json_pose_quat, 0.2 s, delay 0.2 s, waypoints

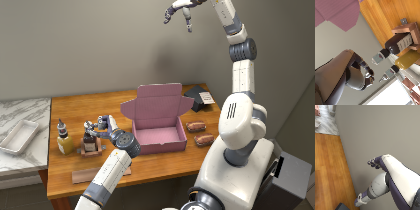R 495 -381 1355, 0 0 -100, 100 0 0, 96, tips 15 -12 123, 21 106 124, 4 106 125, -13 107 122, -28 104 102. L 585 97 1067, 92 33 -22, -28 93 22, 9, tips 16 -31 124, 15 -63 126, 6 -45 63, -10 -43 56, -22 -42 51. Base. Camera 60 585 1900, 32 -64 -70, -85 -52 9
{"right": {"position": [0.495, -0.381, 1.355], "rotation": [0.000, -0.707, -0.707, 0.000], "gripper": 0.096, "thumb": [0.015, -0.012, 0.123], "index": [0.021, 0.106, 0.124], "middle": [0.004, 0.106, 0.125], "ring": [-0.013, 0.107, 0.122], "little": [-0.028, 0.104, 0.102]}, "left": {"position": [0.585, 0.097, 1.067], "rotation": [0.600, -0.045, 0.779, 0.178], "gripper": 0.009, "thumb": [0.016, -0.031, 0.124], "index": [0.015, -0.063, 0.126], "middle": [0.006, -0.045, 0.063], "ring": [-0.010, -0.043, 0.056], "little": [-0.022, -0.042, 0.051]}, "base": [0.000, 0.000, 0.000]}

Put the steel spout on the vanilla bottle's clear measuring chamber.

{"left": {"position": [0.611, 0.079, 1.067], "rotation": [0.705, -0.114, 0.672, 0.195], "gripper": 0.000, "thumb": [0.016, -0.041, 0.121], "index": [0.017, -0.053, 0.122], "little": [-0.021, -0.041, 0.052]}, "base": [0.000, 0.000, 0.001]}
